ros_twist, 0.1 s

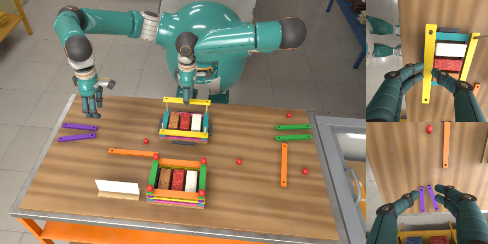R 550 -270 152, 0 0 -100, 99 13 0, 31, tips 0 -25 146, 12 23 147, -12 23 147. L 390 3 114, -4 1 -100, 99 13 -4, 14, tips 0 17 146, 12 -14 147, -12 -14 147. Base. Camera 1143 159 839, -65 -15 -74, -23 97 0

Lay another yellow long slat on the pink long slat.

right_twist: {linear: {x: 0.000, y: 0.000, z: 0.000}, angular: {x: 0.00, y: 0.00, z: 0.00}}
right_gripper: {position: 0.031}
right_thumb: {thumb_x: 0.000, thumb_y: 0.000, thumb_z: 0.000}
right_index: {index_x: 0.000, index_y: 0.000, index_z: 0.000}
right_middle: {middle_x: 0.000, middle_y: 0.000, middle_z: 0.000}
left_twist: {linear: {x: 0.004, y: 0.001, z: -0.026}, angular: {x: 0.00, y: 0.00, z: 0.00}}
left_gripper: {position: 0.000}
left_thumb: {thumb_x: 0.000, thumb_y: 0.000, thumb_z: 0.000}
left_index: {index_x: 0.000, index_y: 0.000, index_z: 0.000}
left_middle: {middle_x: 0.000, middle_y: 0.000, middle_z: 0.000}
cmd_vel: {linear: {x: 0.000, y: 0.000}, angular: {z: 0.00}}
